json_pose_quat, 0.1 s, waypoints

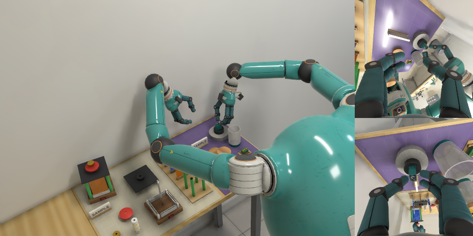R 568 -22 85, -3 39 -92, -100 2 4, 23, tips 0 -20 145, 12 20 146, -12 20 147. L 583 122 178, -15 -51 -85, 43 -80 41, 38, tips 0 28 146, 12 -27 146, -12 -27 147. Base. Camera -524 705 1161, 71 -34 -62, -50 -86 -11
{"right": {"position": [0.568, -0.022, 0.085], "rotation": [0.127, -0.683, 0.703, 0.154], "gripper": 0.023, "thumb": [0.000, -0.020, 0.145], "index": [0.012, 0.020, 0.146], "middle": [-0.012, 0.020, 0.147]}, "left": {"position": [0.583, 0.122, 0.178], "rotation": [0.246, 0.940, 0.196, -0.130], "gripper": 0.038, "thumb": [0.000, 0.028, 0.146], "index": [0.012, -0.027, 0.146], "middle": [-0.012, -0.027, 0.147]}, "base": [0.000, 0.000, 0.000]}

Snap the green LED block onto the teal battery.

{"right": {"position": [0.549, -0.034, 0.115], "rotation": [0.120, -0.604, 0.776, 0.136], "gripper": 0.037, "thumb": [0.000, -0.027, 0.145], "index": [0.012, 0.026, 0.146], "middle": [-0.012, 0.027, 0.147]}, "left": {"position": [0.583, 0.121, 0.177], "rotation": [0.245, 0.941, 0.197, -0.126], "index": [0.012, -0.026, 0.146]}}
